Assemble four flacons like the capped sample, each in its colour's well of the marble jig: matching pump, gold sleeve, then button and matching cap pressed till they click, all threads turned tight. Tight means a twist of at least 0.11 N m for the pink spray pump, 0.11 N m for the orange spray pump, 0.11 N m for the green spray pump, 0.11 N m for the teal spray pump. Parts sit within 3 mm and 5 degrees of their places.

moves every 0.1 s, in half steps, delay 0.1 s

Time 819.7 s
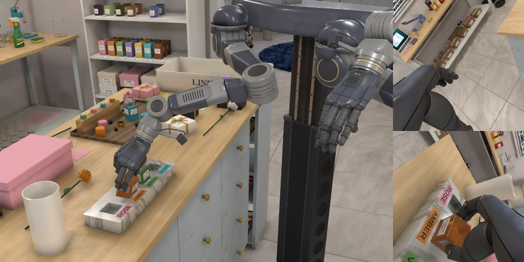C524 R443663531464592513462498407040t515518624i524573625m507573624r490543556l478542551e541595547 L570596457500600500577500564096t515512623i521394624m504394625r487393622l472396602e643599486

R496472506t502522495m499489497
R502478506
Re500486498
hold
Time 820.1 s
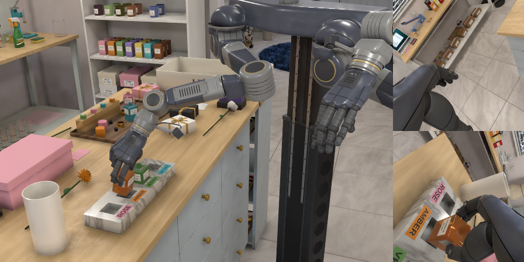C524 R441659532464592513462499408040t515518624i524573625m506574625r490543556l478542551e540593546 L568596457500600500577500564096t515512623i521394624m504394625r487393622l472396602e642599486

hold
hold
hold
hold
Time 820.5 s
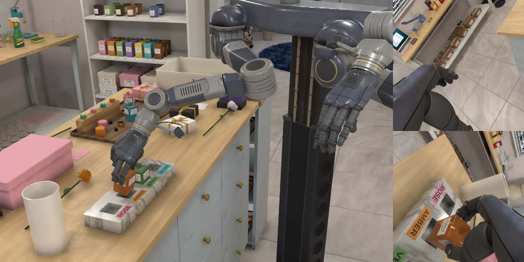C524 R441658532464592513462499408040t516518624i524573625m506574625r490543556l478542551e540592546 L569596457500600500577500564096t515512623i521394624m504394625r487393622l472396602e643599486

R502498502
hold
hold
hold
